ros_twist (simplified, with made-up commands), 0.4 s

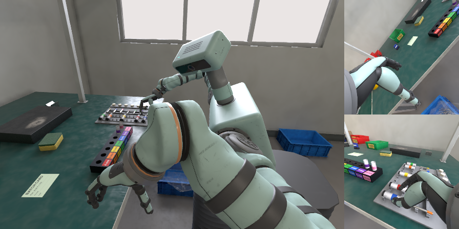R 543 -233 50, -6 64 -77, 100 9 0, 14, tips 13 21 104, 13 58 105, 5 37 62. L 355 434 194, 0 0 -100, -100 0 0, 81, tips 13 10 103, 18 -89 104, 3 -90 105. Base. Camera 224 648 494, 17 -88 -44, -98 -19 1

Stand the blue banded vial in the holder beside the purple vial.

right_twist: {linear: {x: -0.003, y: 0.020, z: -0.049}, angular: {x: 0.00, y: 0.00, z: 0.02}}
right_gripper: {position: 0.014}
right_thumb: {thumb_x: 0.000, thumb_y: 0.000, thumb_z: 0.000}
right_index: {index_x: 0.000, index_y: 0.000, index_z: 0.000}
right_middle: {middle_x: 0.000, middle_y: 0.000, middle_z: 0.000}
left_twist: {linear: {x: 0.000, y: 0.000, z: 0.000}, angular: {x: 0.00, y: 0.00, z: 0.00}}
left_gripper: {position: 0.081}
left_thumb: {thumb_x: 0.000, thumb_y: 0.000, thumb_z: 0.000}
left_index: {index_x: 0.000, index_y: 0.000, index_z: 0.000}
left_middle: {middle_x: 0.000, middle_y: 0.000, middle_z: 0.000}
cmd_vel: {linear: {x: 0.000, y: 0.000}, angular: {z: 0.000}}
